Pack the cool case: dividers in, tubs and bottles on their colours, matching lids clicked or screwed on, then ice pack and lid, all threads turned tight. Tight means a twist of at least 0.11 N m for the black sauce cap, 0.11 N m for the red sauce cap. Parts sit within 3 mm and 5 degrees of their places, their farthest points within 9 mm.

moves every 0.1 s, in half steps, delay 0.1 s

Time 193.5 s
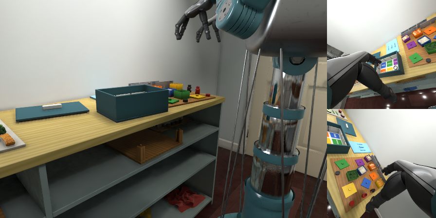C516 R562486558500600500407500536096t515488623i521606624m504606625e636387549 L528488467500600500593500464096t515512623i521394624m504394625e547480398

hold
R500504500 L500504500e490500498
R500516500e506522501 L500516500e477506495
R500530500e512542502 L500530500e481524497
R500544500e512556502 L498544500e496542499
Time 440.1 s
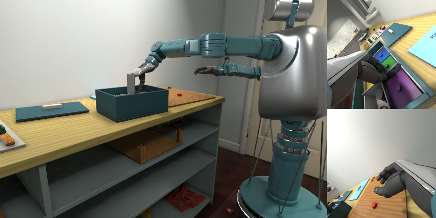C516 R555533584422517439438500579018t515530624i524563626m506563625e674535619 L470548488495600496576507565000t515458624i524446626m506446625e546497457

L502478498
hold
hold
hold
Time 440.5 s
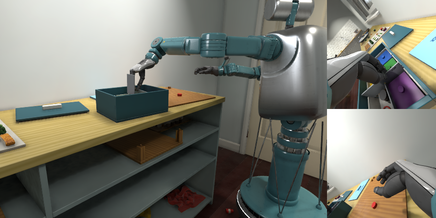C516 R555533584422517439438500579018t515530624i524563626m506563625e674535619 L470544488494600496576507565000t515458624i524446626m506446625e546496456

L500498502494500501500
L501494504490500501500
L501488504
L500484502
L500476500
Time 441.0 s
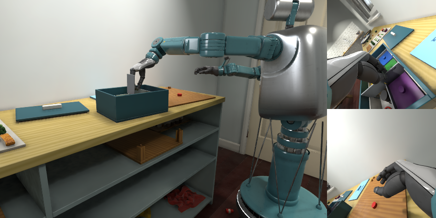C516 R555533584422517439438500579018t515530624i524563626m506563625e674535619 L470543489494599492576510564000t515458624i524446626m506446625e545496458

L500470500
L500464500
L500462500498500498500
L500458500
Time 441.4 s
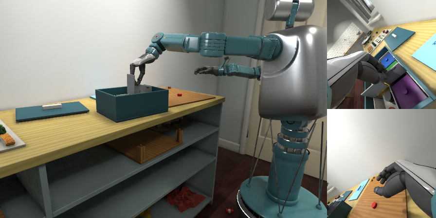C516 R555533584422517439438500579018t515530624i524563626m506563625e674535619 L470538489494599492576510564000t515458624i524446626m506446625e545495458

L500456500
L502458500t508453466i493527484
L500464500
L500472500
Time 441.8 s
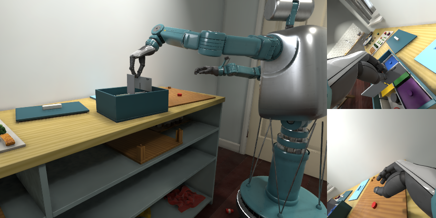C516 R555533584422517439438500579018t515530624i524563626m506563625e674535619 L470529489494599491576510564000t515458624i524446626m506446625e545494459

L500480502
L500490502
L500496500
hold
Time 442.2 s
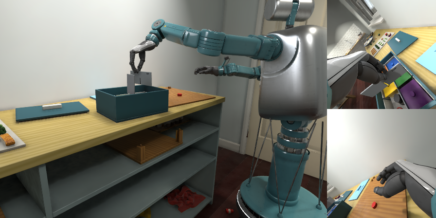C516 R555533584422517439438500579018t515530624i524563626m506563625e674535619 L470524489494599491576510564000t514458624i524447625m506446625e544493460

hold
hold
R500496502502502498500 L510498515504504501500
R502490502503502495500 L523496531508508501500
R503484504507500493500 L536492549512514498500
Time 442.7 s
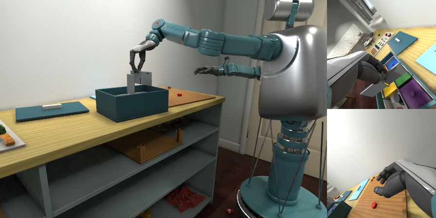C516 R555533584422518440439500579018t515530624i524563626m506563625e674534620 L471524490494599492577510563000t514458624i524447625m506446625e544494459

R505480503509498491500 L546490564514520498500
R505476505511500490500 L556488579518522499500
R505474505511500490500 L563488584520524499500
R505474503512500488500 L566488587520526499500
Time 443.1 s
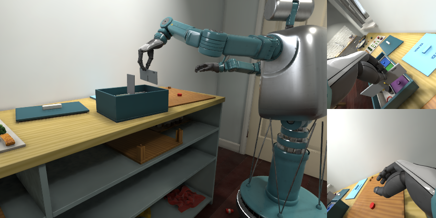C516 R556529585423525441439499579018t515530624i524563626m506563625e673527623 L480522503494600503584504554000t514458624i524447625m506446625e545494457

R505472505512500488500e491436520 L564488588522526497500
R505472505512500488500 L562488588522526497500
R505474505510500488500 L559488582522526499500
R505474505510500488500 L554494567522528499500
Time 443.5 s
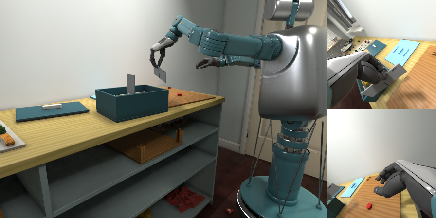C516 R557524586426537444439497579018t515530624i524563626m506563625e672515627 L494519522497598519593496537000t514458624i524447625m506446625e545493457

R505472505512500488500 L546500552524530496500
R502474502512498488500 L541502542526530496500
R498478498512498488500 L540502540526530498500
R493480497512500488500 L540504540526530498500
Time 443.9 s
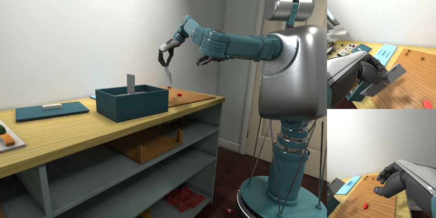C516 R558519587430547447438496578018t515530624i524563626m506563625e670504629 L504518534503594534598490516000t514458624i524447625m506446625e547494455

R493480495512500488500e482448491 L541504542526530498500e513516480
R493482495512500488500e482450489 L541504542524530498500
R493482495512500488500e482456487 L541502542524530498500
R491482495510500488500e483456484 L541504542524530498500
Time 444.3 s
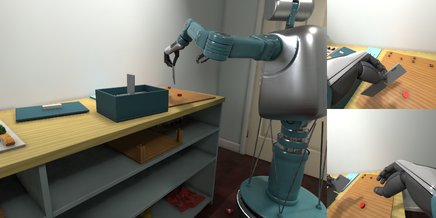C516 R557515586434558451437494578018t515530624i524563626m506563625e667494627 L513519544513586549599489493000t514458624i524447625m506446625e550497450

R491480495511500490500 L539504543526530498500
R493480495513500490500 L539504543526530498500
R493484495511500490500 L539504543526530498500
R493486497509500491500 L541504544524530498500
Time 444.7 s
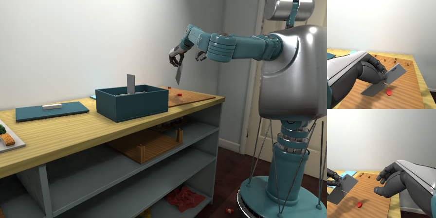C516 R556512585439566457437493577018t515530624i524563626m506563625e664485624 L522519553526576559595491469000t514458624i524447625m506446625e552498448

R495488497507500493500 L541504544524530498500
R498490498505500495500 L539504545524530498500
R498494498504500497500 L534504541522528499500
L529502534520522499500
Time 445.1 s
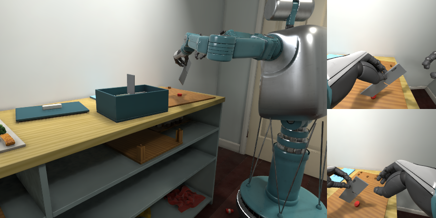C516 R555509585443572460436492577018t515530624i524563626m506563625e662481621 L532520563541565564586497448000t514458624i524447625m506446625e551498449

L524502527516518500500
R500500500 L517502520512514500500
L510502513506508499500
L505500505504504499500
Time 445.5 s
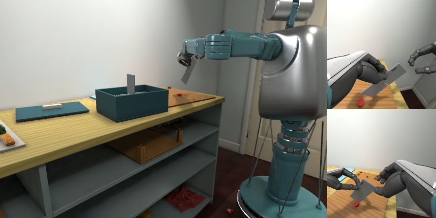C516 R555509585443573461436492577018t515530624i524563626m506563625e661481621 L537520569550557565578504437000t514458624i524447625m506446625e549498451

hold
L500500500
hold
hold
R493510493502500500500
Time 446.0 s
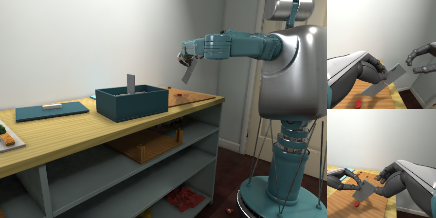C516 R555509585443572461436492577018t515530624i524563626m506563625e661481621 L538520570551556565576505436000t514458624i524447625m506446625e549497452

R484520486502502500500
R482524485
R484522488t500503500i500497500m500498500
R489516492t500506500i500494500m500496500
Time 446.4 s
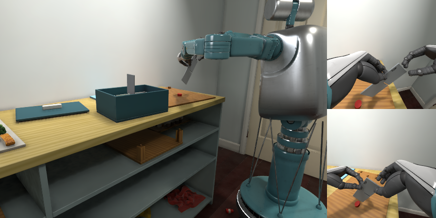C516 R552512583443573462437491577018t515530624i524563626m506563625e658482619 L538520570551556565576505436000t514458624i524447625m506446625e549497452

R493508495i500494500
Rt500505500i500494500m500496501 Lt509453467
Rt500504500i500494500m500496501
Rt500504500i500494500m500495500
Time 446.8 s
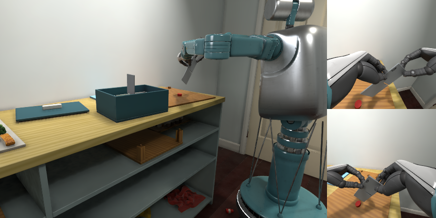C516 R551514581443573462437491577007t515536624i524557626m506559625e657484618 L538520570551556565576505436000t514458624i524447625m506446625e549497452

Rt500505500i500499499m500494499
Rt500501500m500494500
Rt501510496i498492497m500496497 L500500500
Rt504530485i496481493m499487492
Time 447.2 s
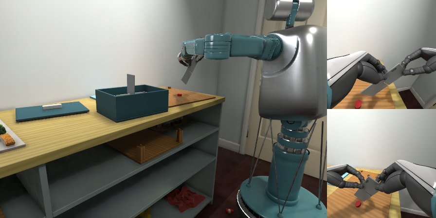C516 R551514582443573462437491577001t515538625i524555626m506554626e657484618 L538520570551556565576505436000t514458624i524447625m506446625e549497452

Rt507545470i493474487m498479485 Lt506462478i495521489m498519488
Rt508547466i490473485m498477484 Lt502486495i498507497m499507497
Rt508548466 Lt501500500i500499500m499500500
Rt508547466 L500498498t500501500i501498500m500499500
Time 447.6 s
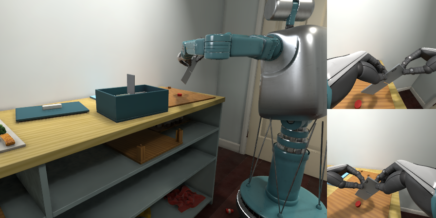C516 R551514581443573462437491577000t515541624i525552626m506553625e657484618 L538520570551556565576505436000t514459624i523447625m506446625e549497452

Ri491472484 Lt500501499i500498500m500498499
Lt500501499i500498500m500498499
L498498498t501505499i500495500m500495500
L493494493t501511500i500491500m500490501
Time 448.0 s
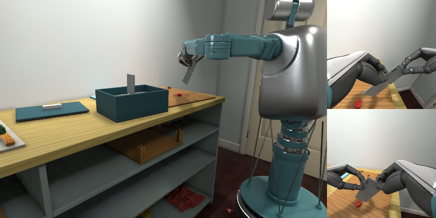C516 R551514581443573462437491577000t515541623i524552626m506553625e657484618 L538520569551556565576505436003t514462624i524444625m506443624e549498452

R500500500 L490488487i500493500m500493501
L485482478t501505500m500497500
R500500502 L477478471498498500500
R509498509504500497500 L468484462494492501500t500499500e515512482
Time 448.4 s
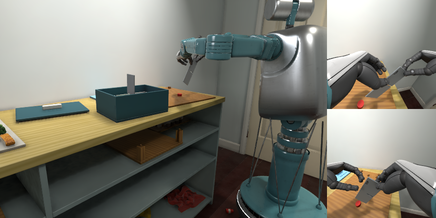C516 R551514581443573462437491577000t514541623i524552626m506553625e657484618 L536517567551556565576505436021t515472624i524436625m506435625e550498450

R519494517505500493500e513480508 L459492458490484500500e515514482
R530488528509502491500e522468513 L447498445484476500500e519514479
R542486536512502486500e529466516 L438496435480470501500
R551486545516502483500e535464519 L432498427478466501500
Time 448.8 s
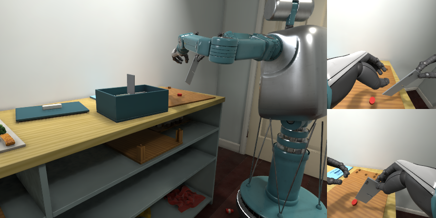C516 R553514584445576464437491577000t514541623i524552626m506553625e659480619 L529515559546559566581502442021t515471624i524436625m506436625e554500446

R554482551517502481500 L431496427476466502500
R558484550517502479500 L431496429476466502500
R558484550517502479500 L431496429478466501500
R556484552517502479500 L431496429478468503500
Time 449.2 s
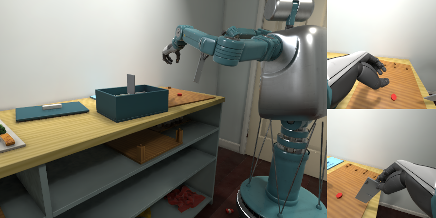C516 R566511595456586475437490577000t514541623i524552626m506553625e667473623 L512515543528572564594494466020t515471624i524436625m506436625e557501442

R556482550517502481500e540468512 L431498429476468504500e496498503
R556484550515502482500e540466508 L431498431478466501500e489500508
R556484550517502479500 L435496429478466501500
R556484550517502479500 L445500419476466502500
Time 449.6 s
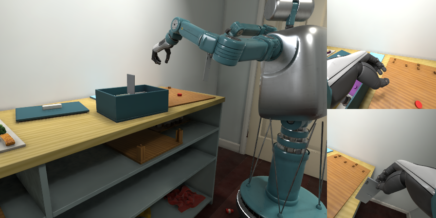C516 R577508605466593485437489577000t514541623i524552626m506553625e676467626 L498515529514581558599492487020t515471624i524436625m506436625e556500443

R558486550515504482500 L458504407476468504500
R566492547512506486500 L467504400478468503500
R575498543509508491500e561488517 L468504398478466501500
R585506540503510493500e572494520 L468504398476466502500
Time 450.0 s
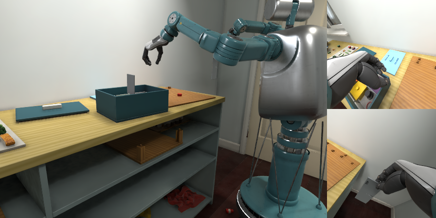C516 R592505617480598498438489577000t514541623i524552626m506553625e685463628 L486515508499590544599494515020t515471624i524436625m506436625e558500441

R591510539502510498500e584502522 L469504400476466502500
R593512539500510498500e588508519 L467506400478466501500
R593510539500512498500 L467506400478468501500
R592510537500512500500 L467506402478468503500
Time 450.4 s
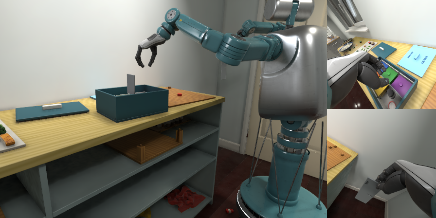C516 R608506624482598501442489581000t514541623i524552626m506553625e702463632 L480516489490595530593498537020t515471624i524436625m506436625e559499440

R592512537500512500500 L470506407478470503500
R592512537500510498500t510546467 L474508421482474501500
R592512537500510498500e590524493 L478510437486480500500
R590510537500512498500e593526488 L483510456488486502500
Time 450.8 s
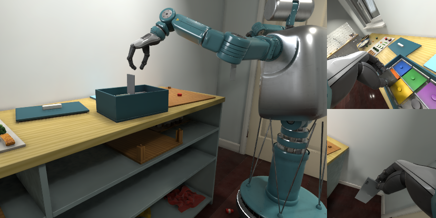C516 R630509633482598502450489586000t515541623i524552626m506553625e721468634 L472518466484598511581507558020t515471624i524436625m506436625e559498440

R590510537500512500500e592532482 L490508471492490503500
R588512535500510500500e588536477 L496506486e498506502
R582510532500510498500 L499502496498498500500
R569508528500508498500
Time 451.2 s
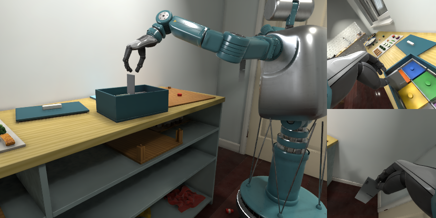C516 R649511640482598504457488589000t515541623i524552626m506553625e741475630 L470520459482598504576511564020t515471624i524436625m506436625e559498440

R556506524500506500500i491471483
R541506516500506500500
R526504510
R511502506500502498500
